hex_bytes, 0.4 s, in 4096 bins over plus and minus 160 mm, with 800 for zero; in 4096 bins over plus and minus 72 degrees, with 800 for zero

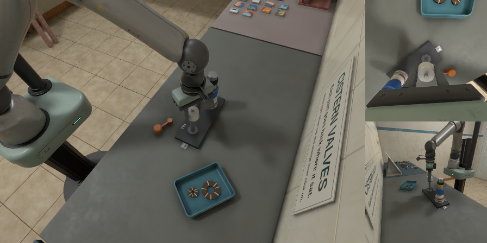R 10 519 375, 0 100 0, -87 0 -50, 42. Camera 646, -4 83 55, 100 4 0

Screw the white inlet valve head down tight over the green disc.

801801804801802D23B64
